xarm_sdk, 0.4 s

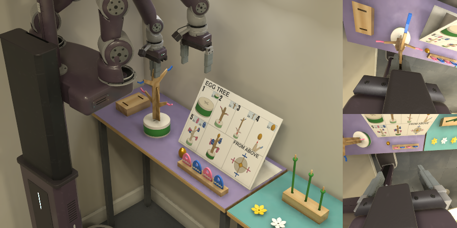R 303 -335 1265, 0 0 -100, 0 -100 0, 94. L 419 -24 1068, 0 0 -100, -5 -100 0, 10. Base. Camera -990 -1382 2130, 62 56 -54, 67 -74 0
right.set_servo_cartesian([303.2, -335.4, 1264.9, -179.9, 0.1, 0.0])
right.set_gripper_position(850)
left.set_servo_cartesian([418.8, -24.3, 1067.6, 179.9, 0.2, -3.1])
left.set_gripper_position(86)
base.move(0.0, 0.0, 0.0)

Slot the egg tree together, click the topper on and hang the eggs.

right.set_servo_cartesian([303.1, -335.4, 1265.0, -180.0, 0.1, 0.0])
left.set_servo_cartesian([418.6, -26.7, 1066.3, 179.6, 0.0, -3.9])
left.set_gripper_position(0)
base.move(0.1, -0.1, 0.0)
